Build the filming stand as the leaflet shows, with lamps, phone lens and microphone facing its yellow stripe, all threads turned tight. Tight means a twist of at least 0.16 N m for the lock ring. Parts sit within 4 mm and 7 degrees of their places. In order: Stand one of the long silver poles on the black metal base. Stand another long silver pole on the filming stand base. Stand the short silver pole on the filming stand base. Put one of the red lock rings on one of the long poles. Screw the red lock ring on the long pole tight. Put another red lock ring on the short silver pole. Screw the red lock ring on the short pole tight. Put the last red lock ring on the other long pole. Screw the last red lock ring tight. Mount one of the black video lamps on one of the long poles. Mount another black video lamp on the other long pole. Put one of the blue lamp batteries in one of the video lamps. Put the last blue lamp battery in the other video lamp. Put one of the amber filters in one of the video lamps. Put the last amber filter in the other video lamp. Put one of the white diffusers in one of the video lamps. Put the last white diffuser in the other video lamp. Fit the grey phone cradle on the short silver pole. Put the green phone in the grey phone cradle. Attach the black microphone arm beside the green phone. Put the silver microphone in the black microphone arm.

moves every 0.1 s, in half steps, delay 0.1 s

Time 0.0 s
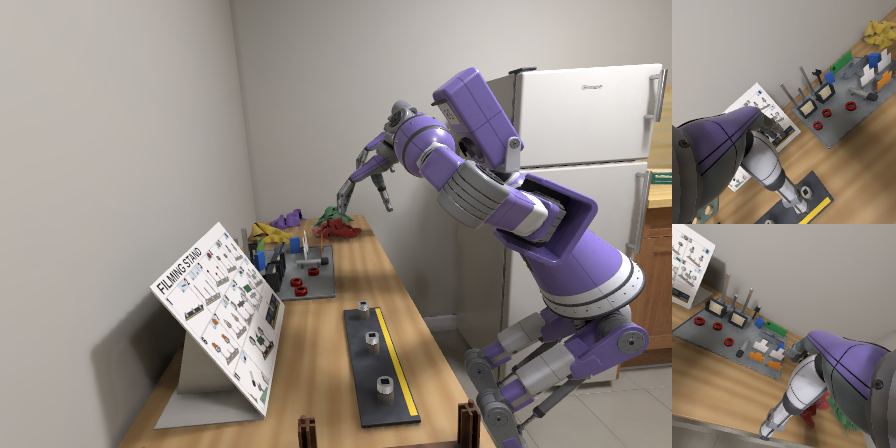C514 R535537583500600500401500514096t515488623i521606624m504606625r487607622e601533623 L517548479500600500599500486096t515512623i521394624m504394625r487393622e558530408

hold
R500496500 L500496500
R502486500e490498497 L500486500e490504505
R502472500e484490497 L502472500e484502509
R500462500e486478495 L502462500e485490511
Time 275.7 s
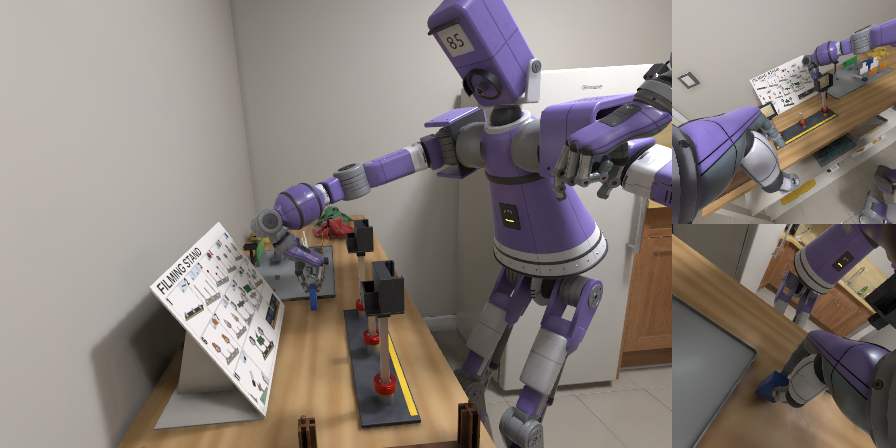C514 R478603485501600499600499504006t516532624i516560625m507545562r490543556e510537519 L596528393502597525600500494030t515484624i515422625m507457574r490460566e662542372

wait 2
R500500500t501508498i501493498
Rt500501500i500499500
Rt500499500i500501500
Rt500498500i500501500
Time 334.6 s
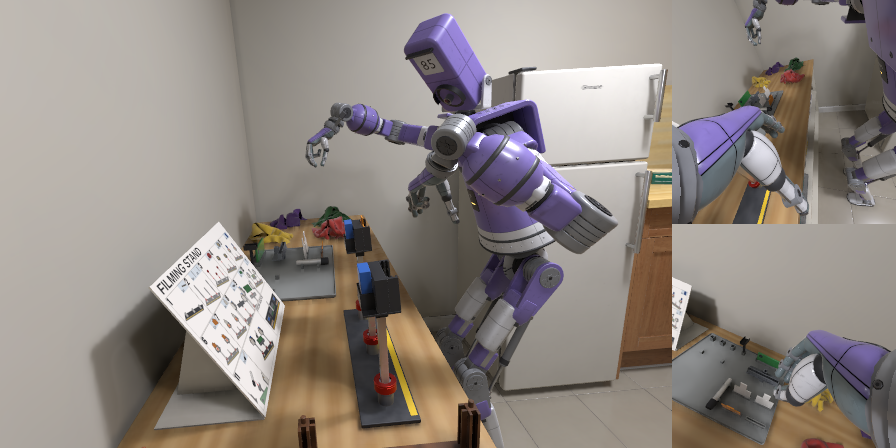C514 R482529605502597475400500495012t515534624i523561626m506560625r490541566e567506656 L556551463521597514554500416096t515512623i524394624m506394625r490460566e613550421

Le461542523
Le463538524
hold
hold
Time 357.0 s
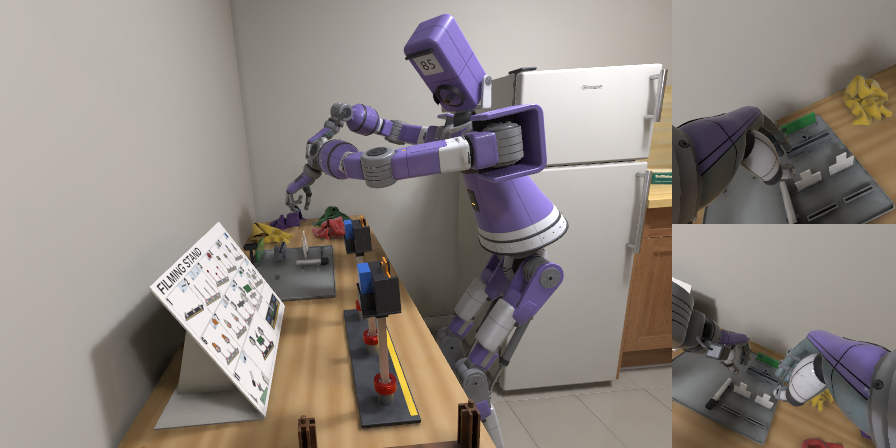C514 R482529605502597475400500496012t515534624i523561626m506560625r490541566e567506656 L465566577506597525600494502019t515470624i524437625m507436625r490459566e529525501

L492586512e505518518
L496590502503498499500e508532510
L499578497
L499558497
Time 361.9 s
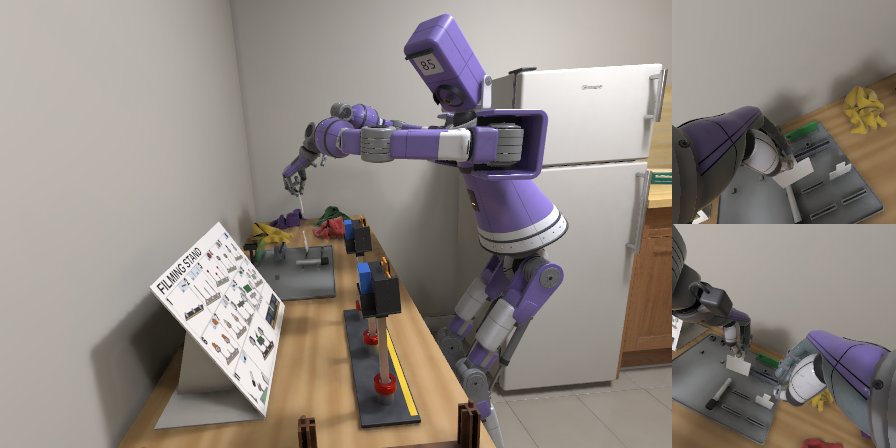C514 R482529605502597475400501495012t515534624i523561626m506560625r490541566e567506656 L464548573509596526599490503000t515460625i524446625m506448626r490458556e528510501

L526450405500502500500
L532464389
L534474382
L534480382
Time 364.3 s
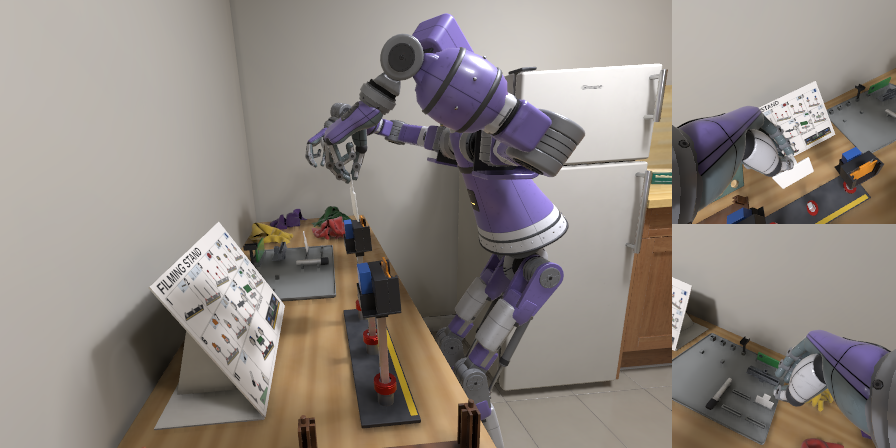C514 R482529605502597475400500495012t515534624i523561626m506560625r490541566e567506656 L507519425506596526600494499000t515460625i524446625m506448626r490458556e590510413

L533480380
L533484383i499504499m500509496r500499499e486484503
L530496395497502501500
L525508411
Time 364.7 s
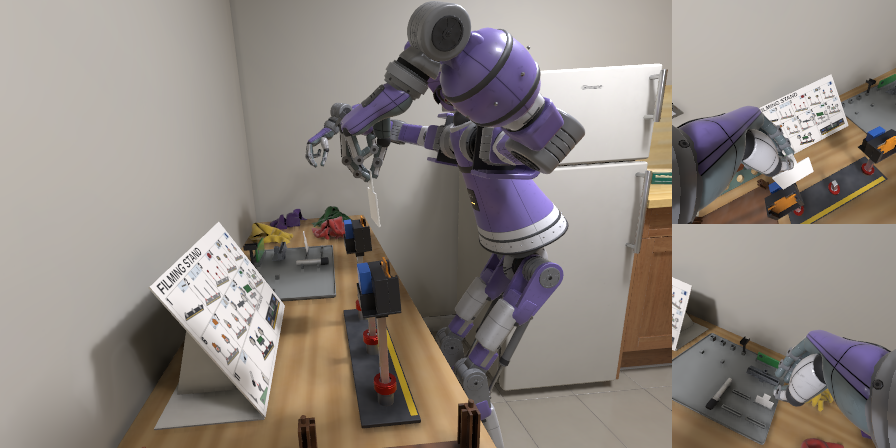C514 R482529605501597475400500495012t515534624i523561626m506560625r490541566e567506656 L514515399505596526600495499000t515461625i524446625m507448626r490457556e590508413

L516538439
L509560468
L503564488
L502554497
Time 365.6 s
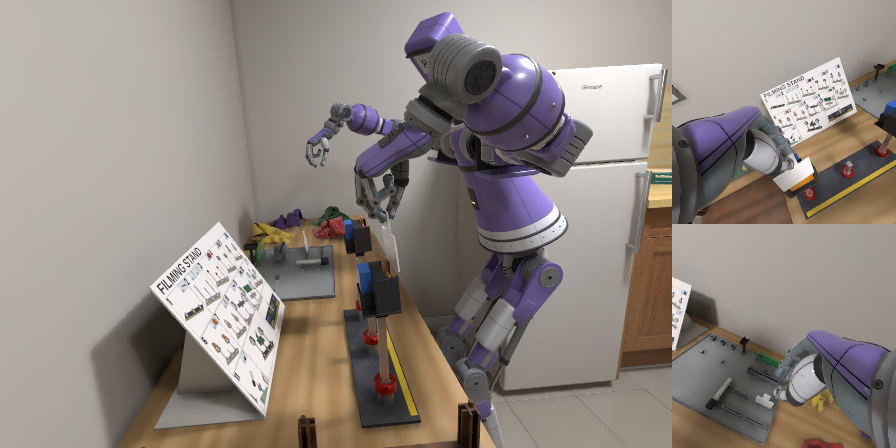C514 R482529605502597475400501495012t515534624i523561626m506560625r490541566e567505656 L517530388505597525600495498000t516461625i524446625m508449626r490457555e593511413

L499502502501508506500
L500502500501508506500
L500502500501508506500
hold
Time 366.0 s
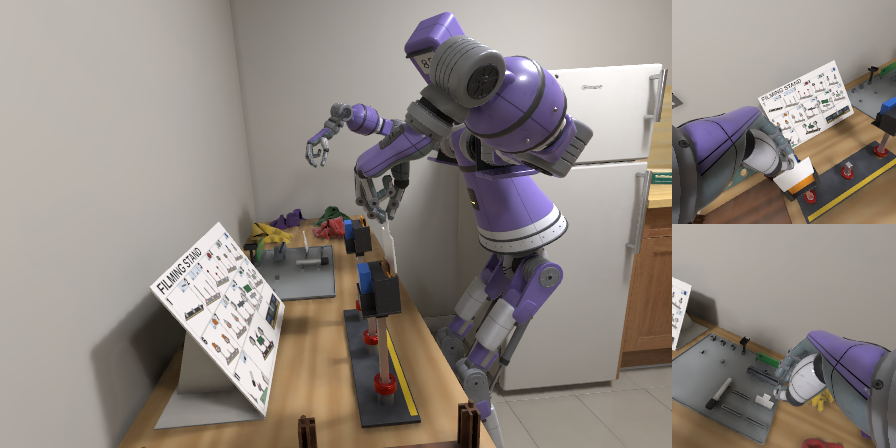C514 R482529605502597475400501495012t515534624i523561626m506560625r490541566e567505656 L517530388503597525600499493000t516461625i524446625m508449626r490457555e594511413

hold
hold
L500502500
L500504500
L500506500
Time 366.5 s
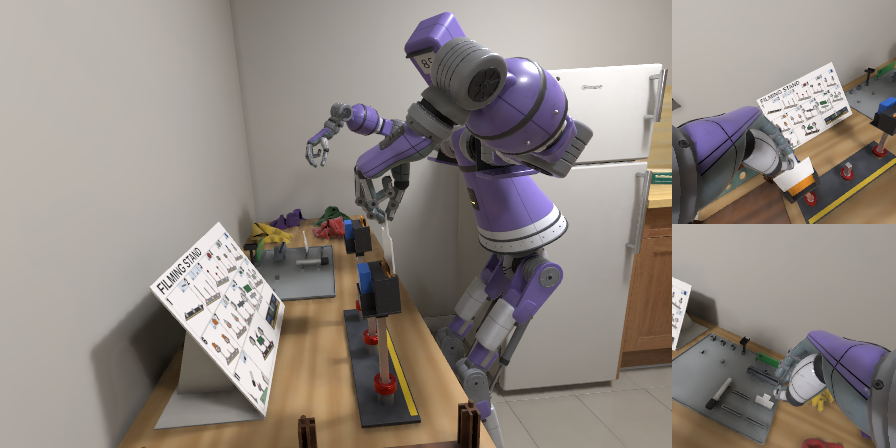C514 R482529605502597475400501495012t515534624i523561626m506560625r490541566e567505656 L517531388502597526600500492000t516461625i524446625m508449626r490457555e594511413

L500506500
L500508500
L500510500
L500510500
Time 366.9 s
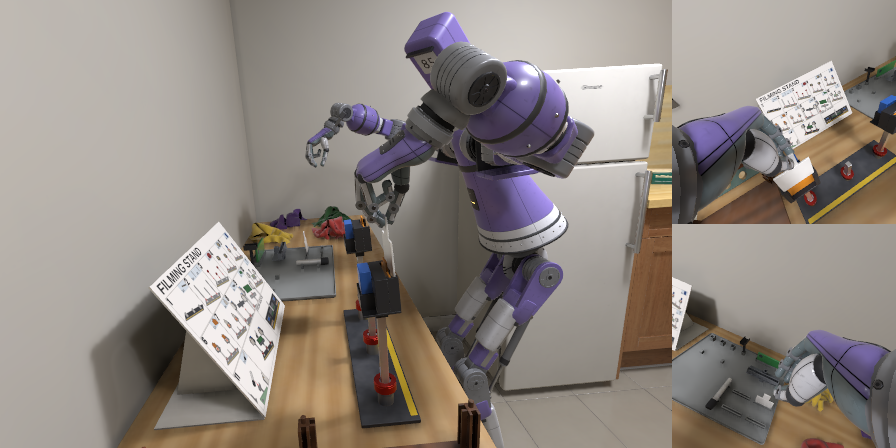C514 R482529605502597475400501495012t515534624i523561626m506560625r490541566e567505656 L517532388503597526600500492000t516461625i524446625m508449626r490457555e594511413

L501510498
L503512499500502500500
L503512499
L501512498502500501500
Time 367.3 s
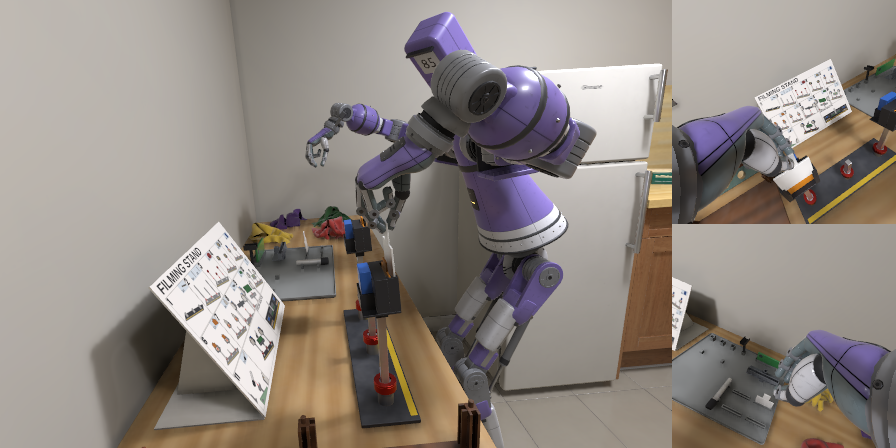C514 R482529605502597475400501495012t515534624i523561626m506560625r490541566e567505656 L517535388503597525600500491000t516461625i524446625m508449626r490457555e595512412

L501510498
L502510501
L502512501
L503512499499500502500i499504499m498509495
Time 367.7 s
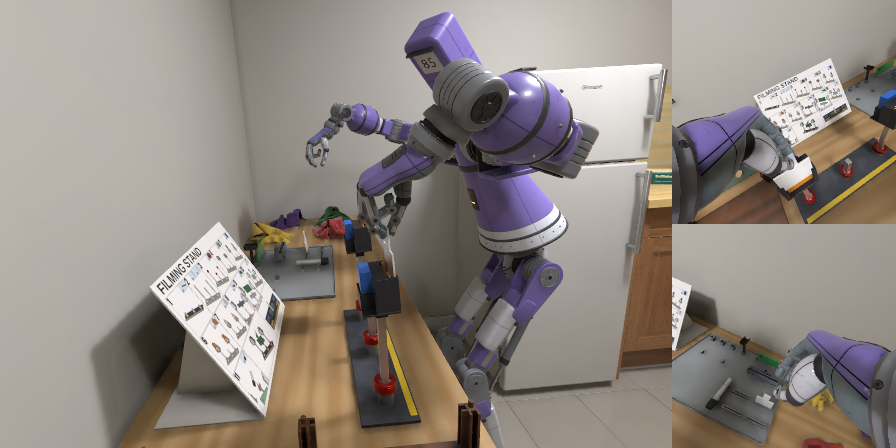C514 R482529605502597475400501495012t515534624i523561626m506560625r490541566e567505656 L518537388502596526600500491000t516461625i524446625m508449626r490457555e596512412

L504510501501500503500
L504510501501500503500
L504510501
L504510501501500503500
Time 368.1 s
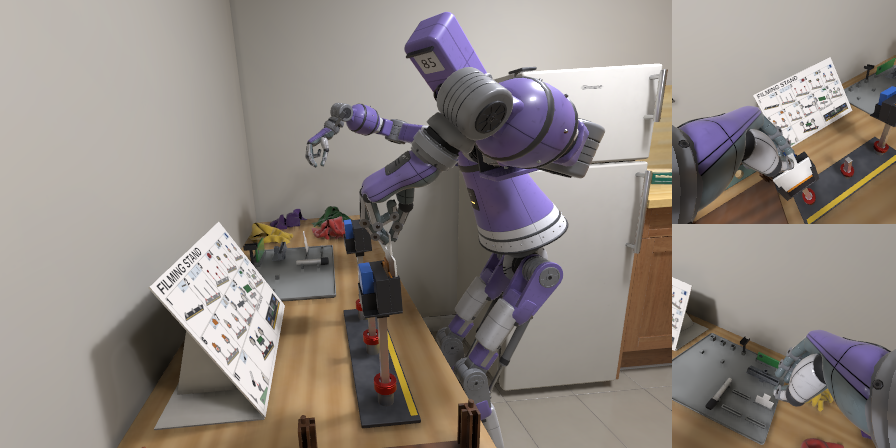C514 R482529605502597475400501495012t515534624i523561626m506560625r490541566e567505656 L518539388501597526600502491000t516461625i524446626m507449626r490457555e599512412

L504510501
L504510501
L504512501499500502500
L504512501
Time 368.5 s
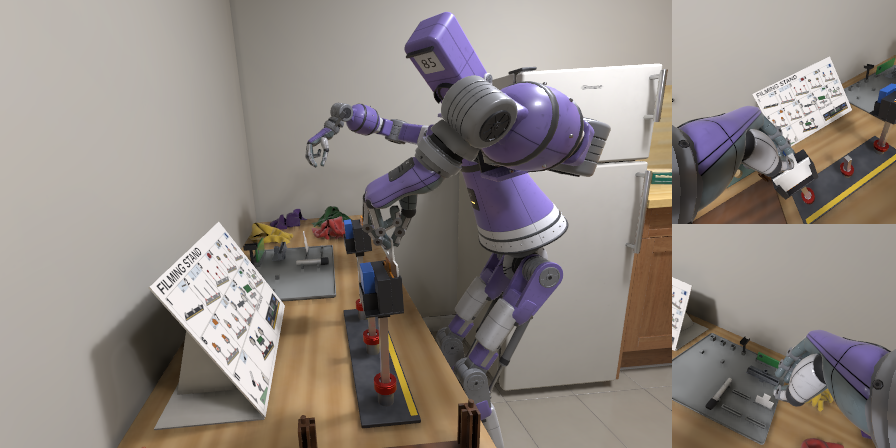C514 R482529605502597475400501495012t515534624i523561626m506560625r490541566e567505656 L519541388500596526600503491000t516461625i524446626m507449626r490457555e601512412

L504510501501500503500
L503510499
L504510501501500503500
L504510501
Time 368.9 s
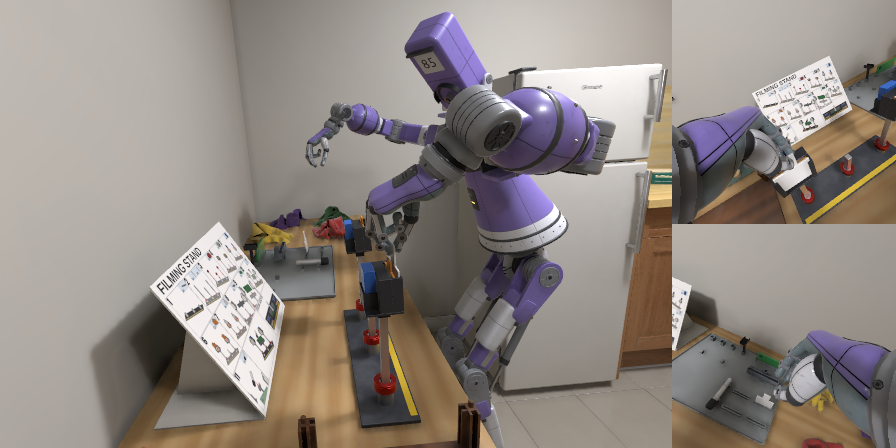C514 R482529605502597475400501495012t515534624i523561626m506560625r490541566e567505656 L520544388498596526599505491000t516461625i524446626m507449626r490457555e604512412

L504510501499500502500
L503508499499500502500
hold
hold
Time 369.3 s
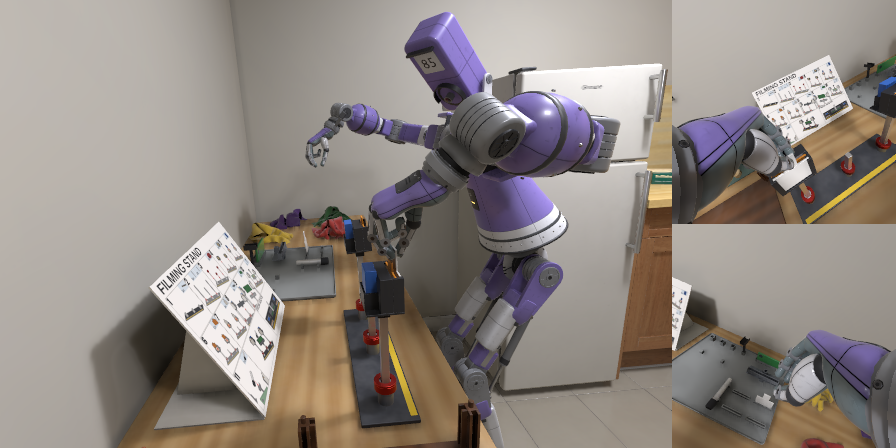C514 R482529605502597475400501495012t515534624i523561626m506560625r490541566e567505656 L521545388496597526599506491000t516461625i524446626m507449626r490457555e606512412

hold
L504502501502502501500
L510502499
L514502500
L513500502502502501500
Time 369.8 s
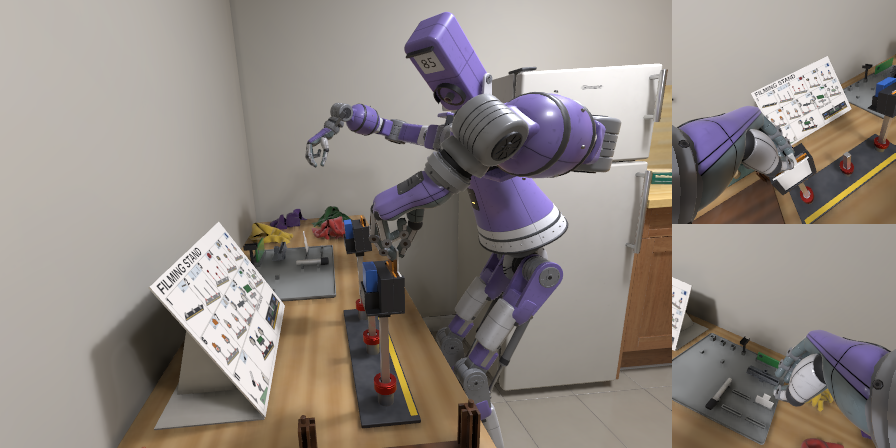C514 R482529605502597475400501495012t515534624i523561626m506560625r490541566e567505656 L521546388496596527599507490000t516461625i524446626m507449626r490457555e607511412

L510500499
L507500500
hold
L500500500t499488496m498508495
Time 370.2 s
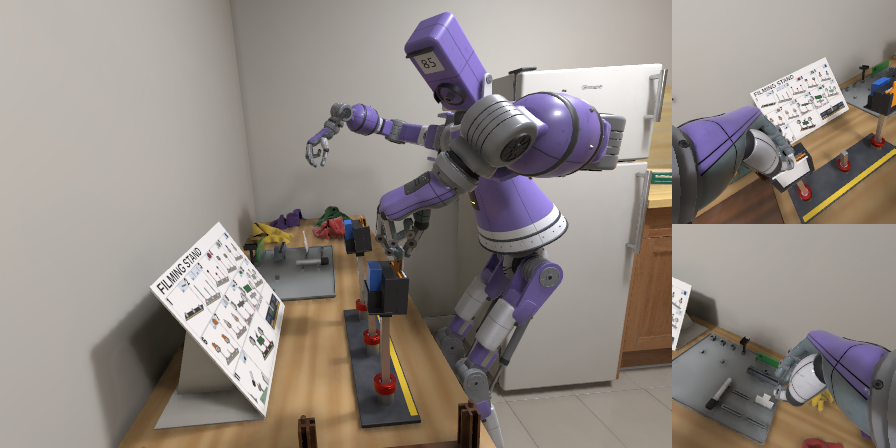C514 R482529605502597475400501495012t515534624i523561626m506560625r490541566e567505656 L524546389496596527599507489000t516461625i524446626m507449626r490457555e609511412

L496500499
L494500498
L491498499m500507496
L490498501
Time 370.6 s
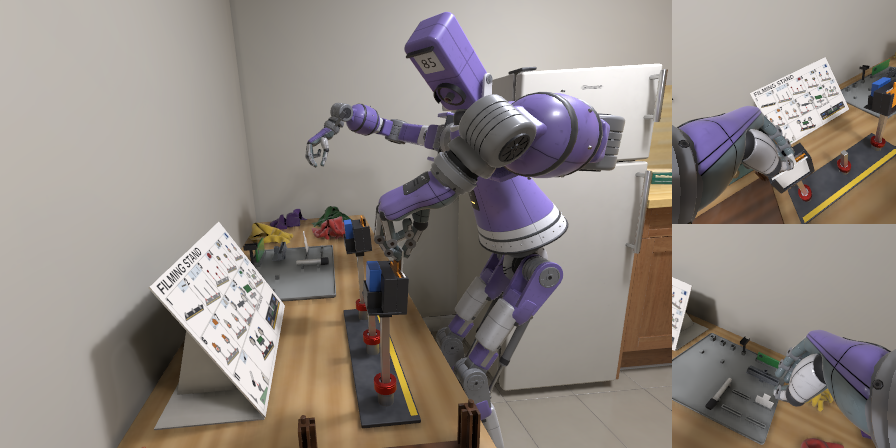C514 R482529605502597475400501495012t515534624i523561626m506560625r490541566e567505656 L523546388496596527599507489000t515461625i524446626m505449625r490457555e608511412

L490500501
L493500500
L496500499
hold
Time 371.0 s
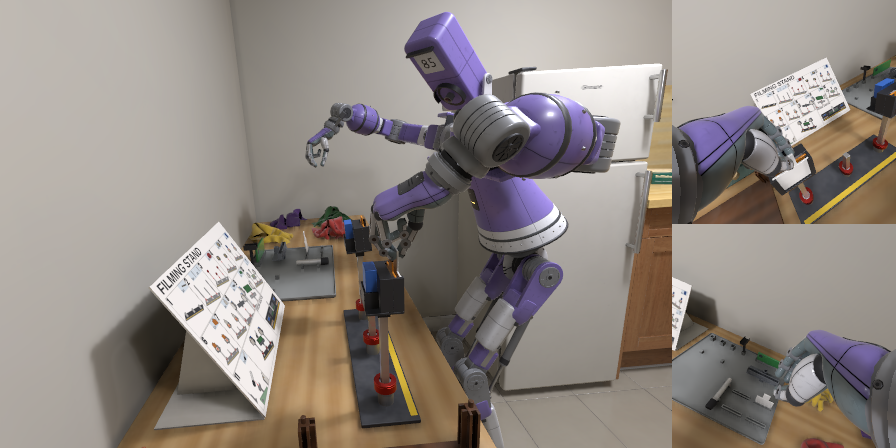C514 R482529605502597475400501495012t515534624i523561626m506560625r490541566e567505656 L521546389496596527599507489000t515461625i524446626m506449625r490457555e606512412

hold
Lt500491497i500503498m500505497
Lt500497499i500501499m500502499
Lt500501500i500499500m500499500
Lt500501500
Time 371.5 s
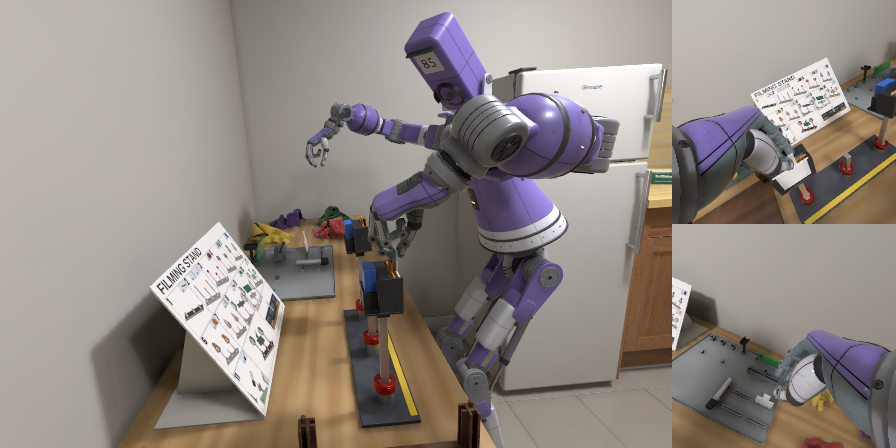C514 R482529605502597475400501495012t515534624i523561626m506560625r490541566e567505656 L521546388496596527599507489000t515461625i524445625m506448625r490457555e606512412

Lt500502500i500498501m500498500
Lt500502500i500497500m500497500
Lt500505500i500495500m500493500r500501502
Lm500492500r500501505
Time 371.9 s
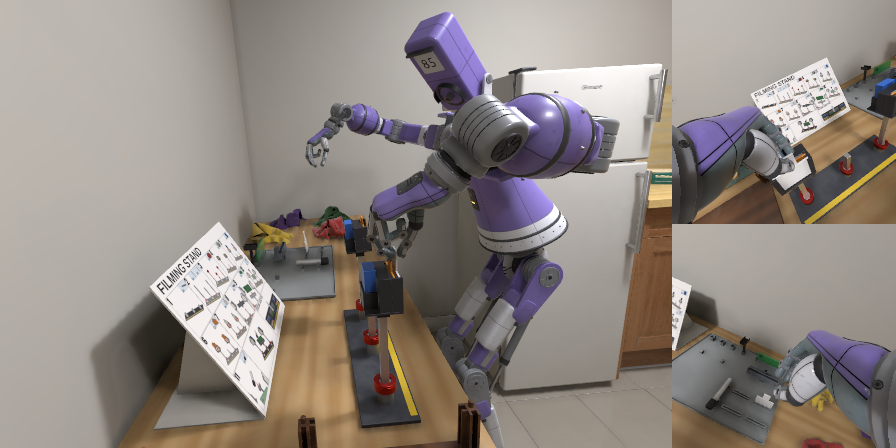C514 R482529605502597475400501495012t515534624i523561626m506560625r490541566e567505656 L521546388496596527599507489005t515464625i524443626m506446625r490457555e606512412

Lt500502500i500498500m500493500r500501506
Lm500498500r500501505
L500498500t500500499r500501505
L500486500r500501504
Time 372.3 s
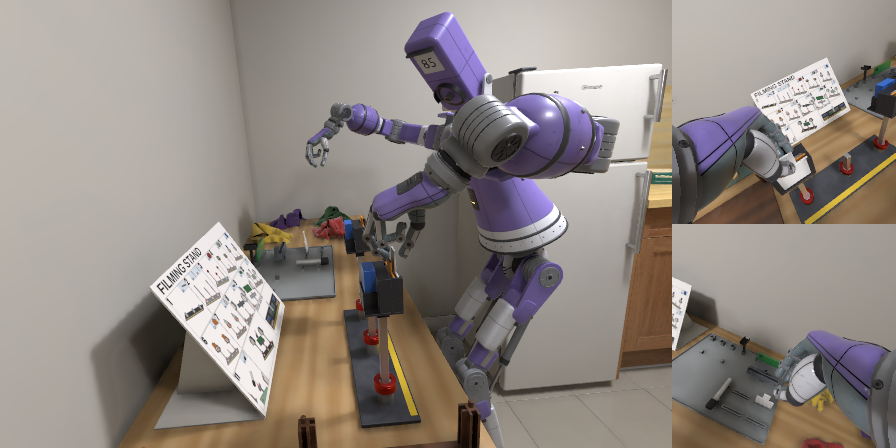C514 R482529605502597475400501495012t515534624i523561626m506560625r490541566e567505656 L521546388496596527599507489013t515467625i524440626m506439625r490458562e606512412

L495472504500502500500r500501503
L476464522498508499500r500501502
L456462545499516497500
L437464564499522494500
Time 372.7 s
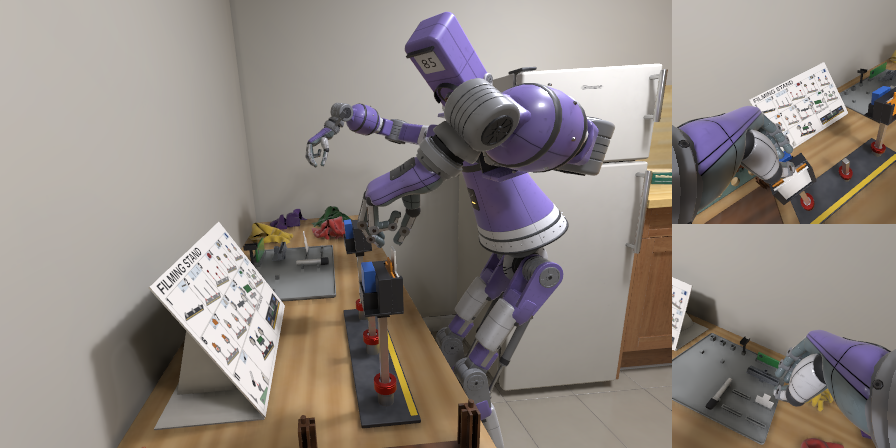C514 R483529605502597475400500495012t515534624i523561626m506560625r490541566e567505656 L518540391497596527599507485013t515467624i524440626m506439625r490460566e603512412

L425468575499526494500
L421472577498526496500
L423472578498526496500e404490526
L421472580498528496500e400480535
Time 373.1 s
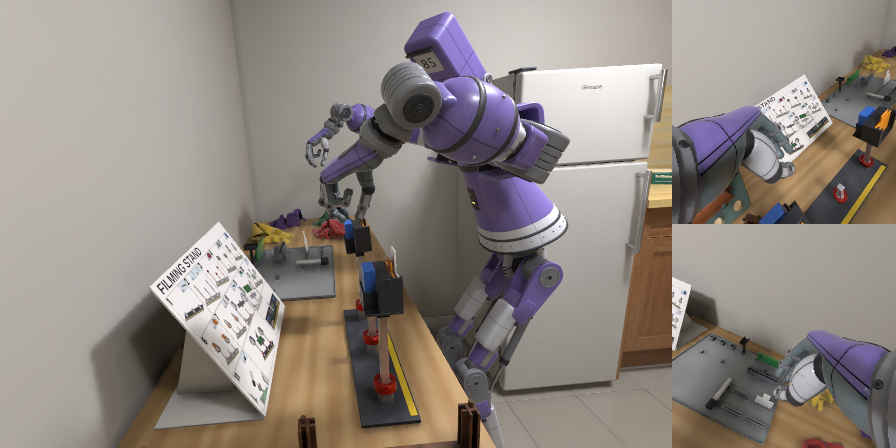C514 R482529605502597475400501496012t515534624i523561626m506560625r490541566e567505656 L503533407506596526594503467013t515467624i524440626m506439625r490460566e585513414

L429474573498526496500
L455484547498516496500
hold
L500500500
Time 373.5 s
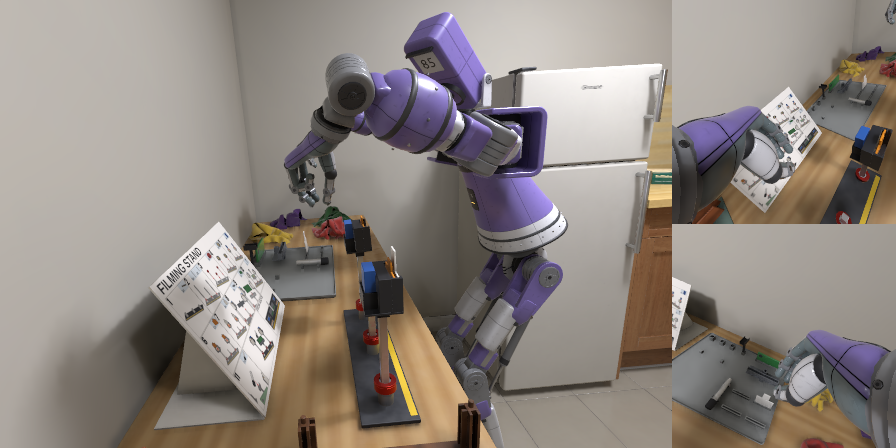C514 R482529605502597475400501496012t515534624i523561626m506560625r490541566e567505656 L491529420512597523589500454013t515467624i524440626m506439625r490460566e567509422

hold
hold
hold
hold
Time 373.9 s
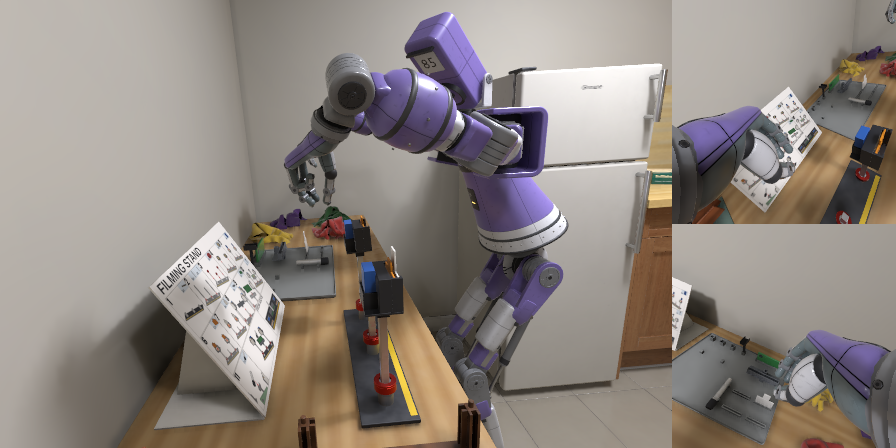C514 R482529605502597475400501495012t515534624i523561626m506560625r490541566e567505656 L491529419512597523589500454013t515467624i524440626m506439625r490460566e567509422

L499502497
hold
hold
L499500502
hold
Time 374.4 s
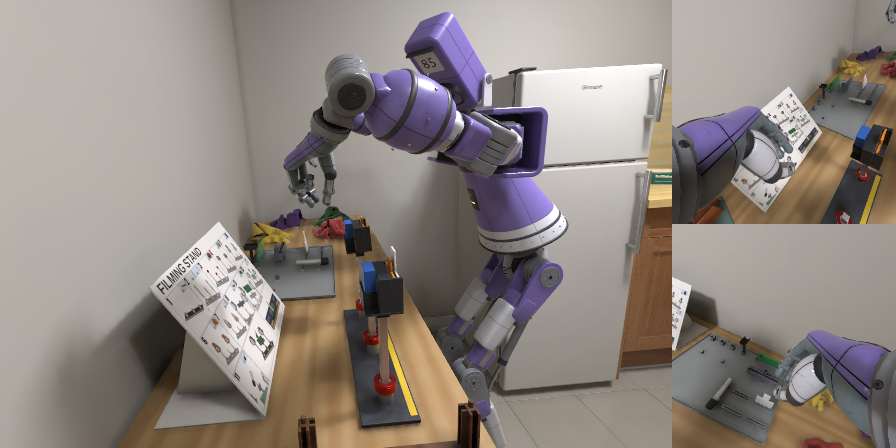C514 R482529605502597475400501495012t515534624i523561626m506560625r490541566e567505656 L491529419512597523589500454013t515467624i524440626m506439625r490460566e567509422

B499502505
B497506519
B494510536
B492513545
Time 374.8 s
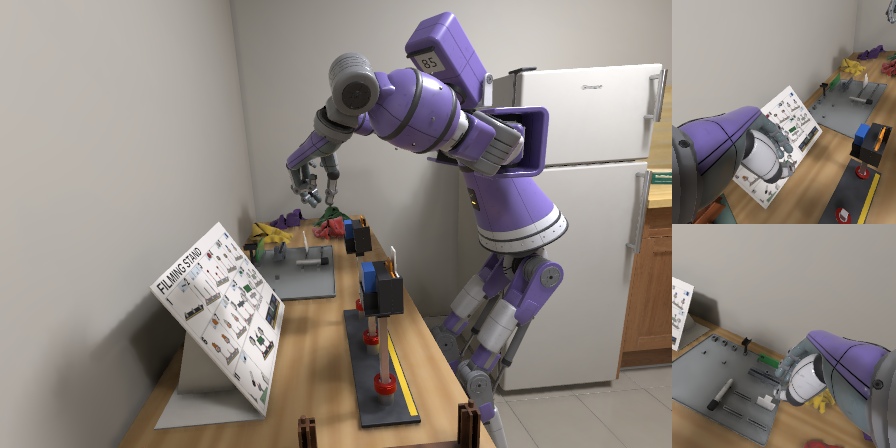C514 R481529602502597474400501493012t515534624i523561626m506560625r490541566e565505654 L494529416512597523590500456013t515467624i524440626m506439625r490460566e570509420

B492513543
B495508528
B498504515
B501504517
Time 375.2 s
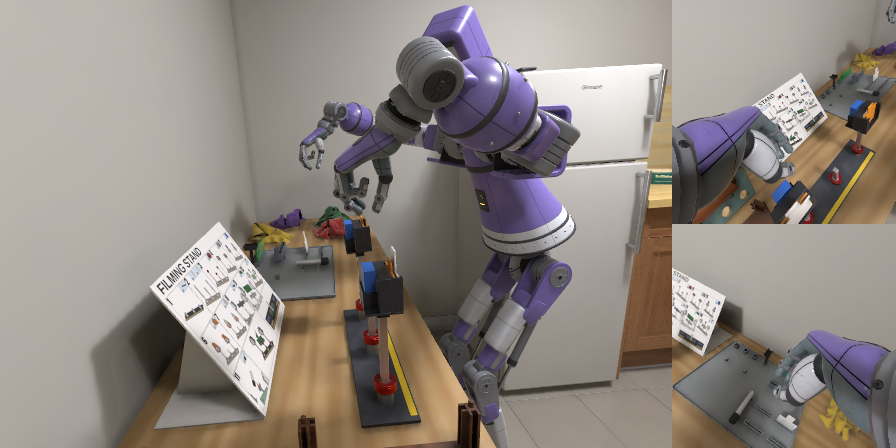C514 R479528579505597476402500482012t515534624i523561626m506560625r490541566e555505643 L513529396509597525594500467013t515467624i524440626m506439625r490460566e587509411

B502508532
B502512544
B502513544
B502509531
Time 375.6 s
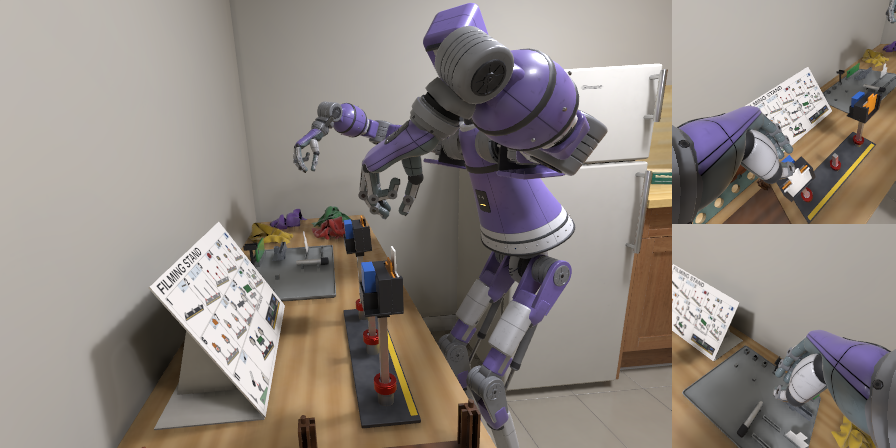C514 R475529565507597476404501474012t515534624i523561626m506560625r490541566e547505634 L524529386507597525597500474013t515467624i524440626m506439625r490460566e598509405

B501504516
B504503517
B508506530
B511509544
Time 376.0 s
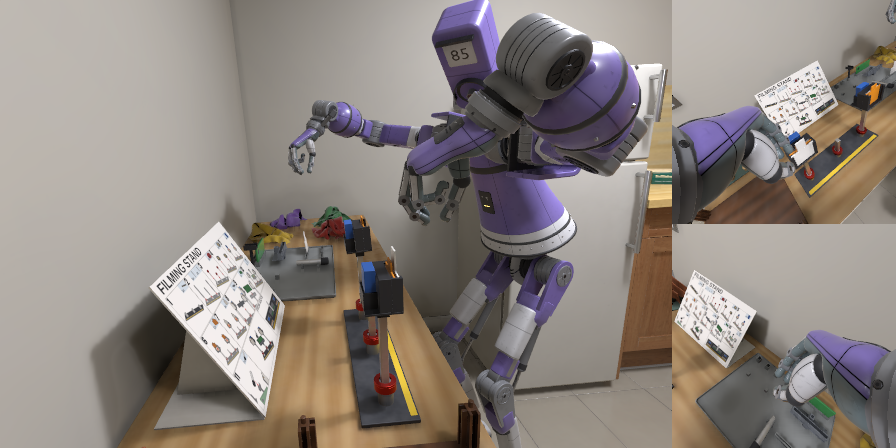C514 R473529552509597476406501467012t515534624i523561626m506560625r490541566e539505625 L535529377505597525598500481013t515467624i524440626m506439625r490460566e607509401

B511510545
B508507533
B503503515
hold
